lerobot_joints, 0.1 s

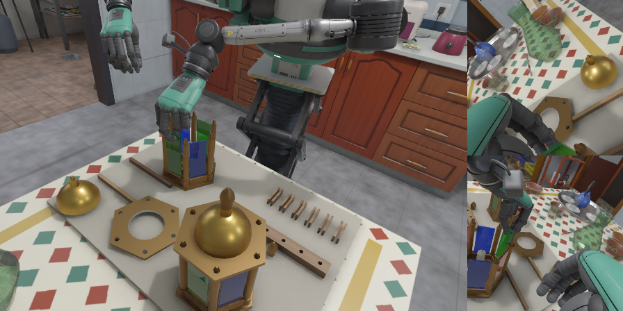R joints 44 99 -36 116 117 -46 -10, 453 -312 245, -2 27 -96, 89 44 10, 30, tips 15 24 124, 21 69 126, 4 69 125, -12 70 122, -28 72 109. L joints 104 3 -103 77 61 -66 78, 573 -121 166, 2 -1 -100, -99 12 -2, 0, tips 15 -40 124, 24 -53 125, 6 -54 125, -10 -42 56, -22 -42 51. Torso joints 228. Base. Camera 1015 194 515, -75 -28 -60, -41 91 10
{"right_j1.pos": 44.2, "right_j2.pos": 98.9, "right_j3.pos": -35.8, "right_j4.pos": 116.5, "right_j5.pos": 117.4, "right_j6.pos": -46.4, "right_j7.pos": -9.6, "right_grip.pos": 31, "right_thumb_x.pos": 15.1, "right_thumb_y.pos": 24.1, "right_thumb_z.pos": 124.1, "right_index_x.pos": 21.0, "right_index_y.pos": 69.3, "right_index_z.pos": 125.7, "right_middle_x.pos": 4.1, "right_middle_y.pos": 69.3, "right_middle_z.pos": 125.3, "right_ring_x.pos": -12.4, "right_ring_y.pos": 70.1, "right_ring_z.pos": 121.7, "right_little_x.pos": -27.6, "right_little_y.pos": 72.0, "right_little_z.pos": 109.3, "left_j1.pos": 104.3, "left_j2.pos": 3.1, "left_j3.pos": -103.4, "left_j4.pos": 77.3, "left_j5.pos": 61.1, "left_j6.pos": -65.8, "left_j7.pos": 78.1, "left_grip.pos": 0, "left_thumb_x.pos": 14.9, "left_thumb_y.pos": -39.8, "left_thumb_z.pos": 124.0, "left_index_x.pos": 23.5, "left_index_y.pos": -53.4, "left_index_z.pos": 125.5, "left_middle_x.pos": 5.7, "left_middle_y.pos": -53.7, "left_middle_z.pos": 125.0, "left_ring_x.pos": -10.0, "left_ring_y.pos": -42.3, "left_ring_z.pos": 55.8, "left_little_x.pos": -21.9, "left_little_y.pos": -42.2, "left_little_z.pos": 50.9, "t1.pos": 228.1, "forward.pos": 0.0, "left.pos": 0.0, "turn_left.pos": 0.0}

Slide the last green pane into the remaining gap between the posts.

{"right_j1.pos": 44.2, "right_j2.pos": 98.9, "right_j3.pos": -35.8, "right_j4.pos": 116.4, "right_j5.pos": 117.4, "right_j6.pos": -46.4, "right_j7.pos": -9.6, "right_grip.pos": 31, "right_thumb_x.pos": 15.1, "right_thumb_y.pos": 24.7, "right_thumb_z.pos": 124.3, "right_index_x.pos": 21.0, "right_index_y.pos": 69.4, "right_index_z.pos": 125.7, "right_middle_x.pos": 4.1, "right_middle_y.pos": 69.2, "right_middle_z.pos": 125.4, "right_ring_x.pos": -12.4, "right_ring_y.pos": 70.5, "right_ring_z.pos": 121.8, "right_little_x.pos": -27.6, "right_little_y.pos": 71.9, "right_little_z.pos": 109.4, "left_j1.pos": 104.4, "left_j2.pos": 3.7, "left_j3.pos": -104.0, "left_j4.pos": 80.0, "left_j5.pos": 59.1, "left_j6.pos": -66.2, "left_j7.pos": 80.7, "left_grip.pos": 0, "left_thumb_x.pos": 17.0, "left_thumb_y.pos": -55.8, "left_thumb_z.pos": 118.0, "left_index_x.pos": 21.3, "left_index_y.pos": -44.9, "left_index_z.pos": 122.2, "left_middle_x.pos": 5.3, "left_middle_y.pos": -46.0, "left_middle_z.pos": 121.1, "left_ring_x.pos": -10.4, "left_ring_y.pos": -41.8, "left_ring_z.pos": 56.4, "left_little_x.pos": -21.6, "left_little_y.pos": -42.2, "left_little_z.pos": 50.8, "t1.pos": 228.1, "forward.pos": 0.1, "left.pos": 0.0, "turn_left.pos": 0.0}
